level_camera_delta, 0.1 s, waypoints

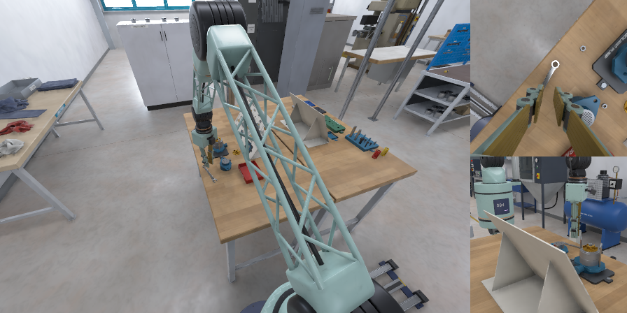R -163 772 814, 1 100 0, 60 0 80, 24. Camera 858, 0 66 75, 100 0 0

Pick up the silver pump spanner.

R492512496500526501500
